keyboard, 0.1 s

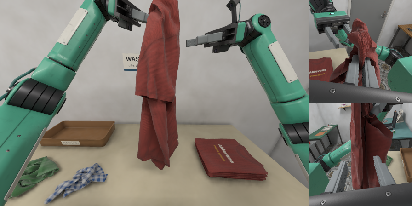R 126 -55 370, -96 17 -21, -22 -1 98, 48. L -7 -111 380, 85 34 -40, -43 1 -91, 8. Base. Head 0 22. Camera 1433, 0 38 93, 100 0 0

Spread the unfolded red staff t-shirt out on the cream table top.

R> a11 r2 s4 L> x2
